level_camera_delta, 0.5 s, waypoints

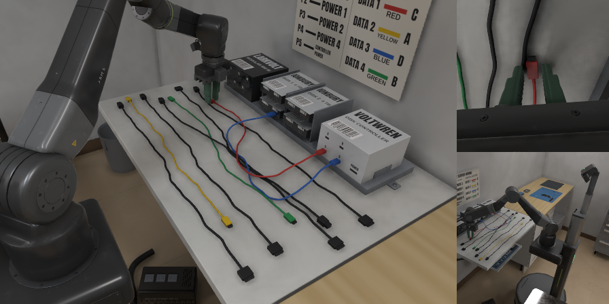R -50 558 1053, -5 100 4, 69 0 72, 23. Base. Camera 575, 0 59 80, 100 -1 0

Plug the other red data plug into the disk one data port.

R500500500500500500477 B500500500
